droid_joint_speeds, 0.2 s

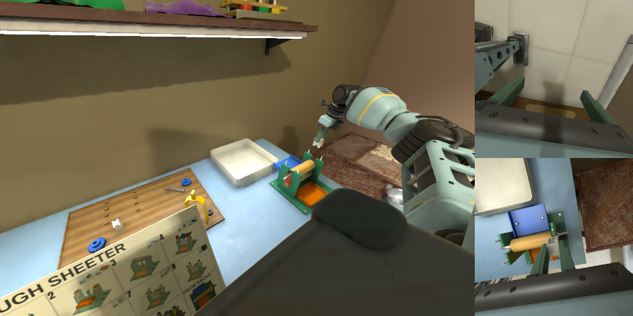R joints 107 79 -88 55 91 -86 -24, 421 -725 1084, 20 -1 -98, 0 -100 1, 19. L joints -5 15 -27 38 -159 18 -171, 14 323 417, -1 0 -100, 2 100 0, 110. Torso joints 503. Base. Camera 106 -50 1443, 67 -46 -59, -57 -82 0

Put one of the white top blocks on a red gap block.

[-0.05, 0.00, -0.01, -0.01, 0.03, 0.05, -0.01, 0.88, -0.01, 0.00, 0.01, 0.01, -0.02, 0.01, 0.01, 0.00, 0.000, 0.000, -0.001, 0.00]
